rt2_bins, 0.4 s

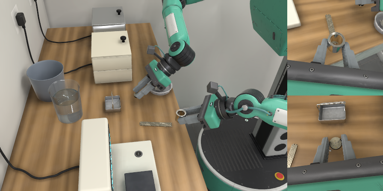R 665 165 44, 74 12 -66, 16 -99 0, 26. L 537 323 61, 72 -41 -57, -49 -87 0, 31. Camera 751 905 674, -11 -75 -65, -99 14 1

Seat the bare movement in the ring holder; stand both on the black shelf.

0 120 143 137 133 125 184 206 128 128 128 128 128 128 208
